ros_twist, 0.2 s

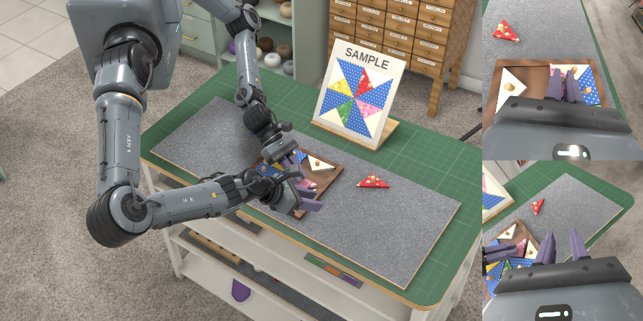R 441 -270 154, 74 30 -60, 37 -93 0, 30. L 403 -96 60, 57 -60 -56, -73 -69 0, 12. Base. Camera 420 -1189 1217, -12 70 -70, 99 7 -9

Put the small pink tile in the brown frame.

right_twist: {linear: {x: 0.000, y: 0.000, z: 0.000}, angular: {x: 0.00, y: 0.00, z: 0.00}}
right_gripper: {position: 0.030}
left_twist: {linear: {x: -0.003, y: -0.003, z: -0.026}, angular: {x: 0.00, y: 0.00, z: 0.04}}
left_gripper: {position: 0.000}
cmd_vel: {linear: {x: 0.000, y: 0.000}, angular: {z: 0.00}}
